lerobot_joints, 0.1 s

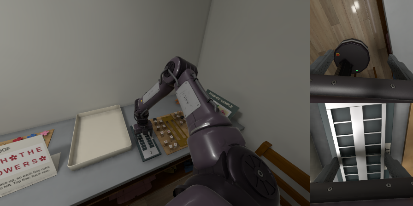R joints -65 142 13 85 -30 23 -18, 507 -403 24, 0 0 -100, -42 -91 0, 90. L joints 154 42 -147 114 -67 37 -172, 444 267 293, 0 0 -100, 67 -75 0, 110. Torso joints 739. Base. Camera 116 -68 667, 54 -61 -58, -75 -66 0
{"right_j1.pos": -65.1, "right_j2.pos": 142.2, "right_j3.pos": 13.3, "right_j4.pos": 85.2, "right_j5.pos": -30.0, "right_j6.pos": 23.3, "right_j7.pos": -18.0, "right_grip.pos": 82, "left_j1.pos": 153.8, "left_j2.pos": 41.7, "left_j3.pos": -147.0, "left_j4.pos": 113.5, "left_j5.pos": -67.3, "left_j6.pos": 36.5, "left_j7.pos": -172.1, "left_grip.pos": 100, "t1.pos": 738.7, "forward.pos": 0.0, "left.pos": 0.0, "turn_left.pos": 0.0}

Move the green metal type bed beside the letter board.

{"right_j1.pos": -65.4, "right_j2.pos": 142.3, "right_j3.pos": 13.5, "right_j4.pos": 84.9, "right_j5.pos": -29.9, "right_j6.pos": 23.5, "right_j7.pos": -17.9, "right_grip.pos": 96, "left_j1.pos": 153.7, "left_j2.pos": 41.7, "left_j3.pos": -147.0, "left_j4.pos": 113.4, "left_j5.pos": -67.3, "left_j6.pos": 36.5, "left_j7.pos": -172.2, "left_grip.pos": 100, "t1.pos": 739.0, "forward.pos": -0.1, "left.pos": 0.1, "turn_left.pos": 0.0}
